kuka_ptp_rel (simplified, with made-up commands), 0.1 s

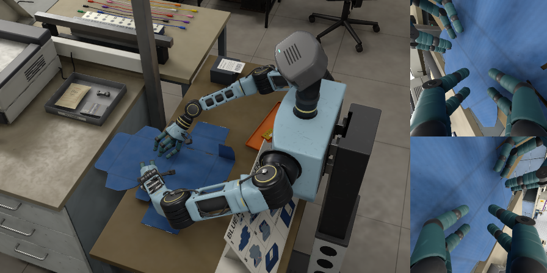R joints 51 32 -75 63 100 -31 -51, 608 -93 41, 40 62 -68, 37 57 73, 30, tips 18 -23 131, 19 23 131, -19 23 131, -19 -23 131. L joints 67 24 -106 65 98 -13 -22, 606 26 40, 45 -58 -68, -41 54 -73, 29, tips 19 23 131, 19 -23 131, -19 -23 131, -19 23 131. Torso joints 773. Base. Camera -106 1017 1491, 29 -62 -72, -92 -39 -4

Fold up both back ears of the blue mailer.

R: PTP_REL {A1 0.28, A2 2.78, A3 -0.06, A4 1.22, A5 2.69, A6 -0.66, A7 -2.05}
R: GRIP(29.9)
L: PTP_REL {A1 0.59, A2 1.39, A3 0.03, A4 1.63, A5 -0.03, A6 -0.38, A7 -0.10}
